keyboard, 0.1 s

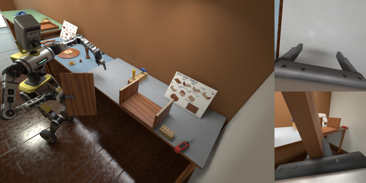R -483 912 910, 99 0 14, 13 -28 -95, 18. L -322 914 1414, 16 97 19, 75 0 -67, 108. Base. Camera 1780, 6 66 75, 100 -9 0

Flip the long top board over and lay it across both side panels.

R> k7 l1 x18
